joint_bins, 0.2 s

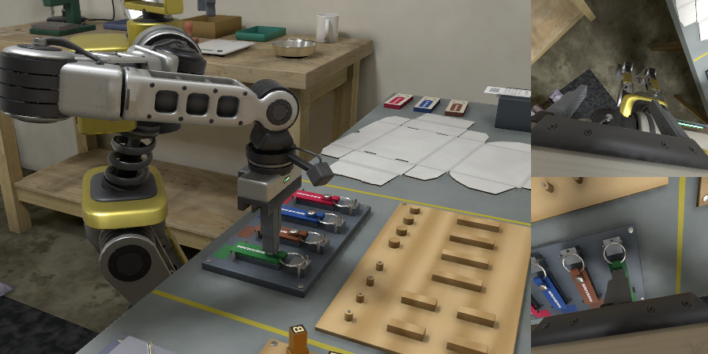R joints 75 134 -82 137 -85 80 -134, 149 -453 42, 0 0 -100, -68 -74 0, 0. L joints 14 130 43 127 -22 100 -124, 179 216 302, 0 0 -100, 0 -100 0, 110. Torso joints 422. Base. Camera -52 -1162 457, 24 89 -39, 96 -26 0

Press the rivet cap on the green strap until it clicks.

128 129 129 129 128 128 128 0 128 128 128 128 128 128 128 255 128 128 128 128
